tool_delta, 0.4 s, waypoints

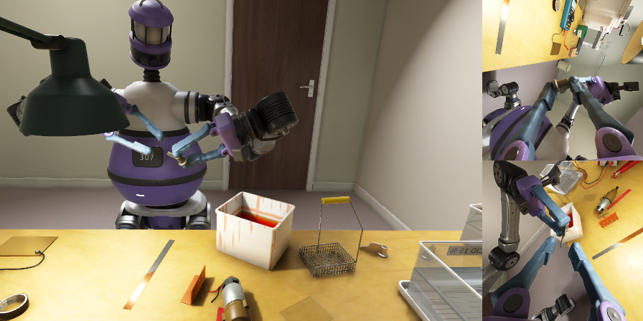R -182 151 574, 86 50 -13, -49 71 -51, 23. L -112 172 554, -90 43 -7, -33 -78 -54, 22. Camera 386, 1 31 95, 100 -4 0

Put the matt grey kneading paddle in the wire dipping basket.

R499501539501501500495 L500500500500500500478
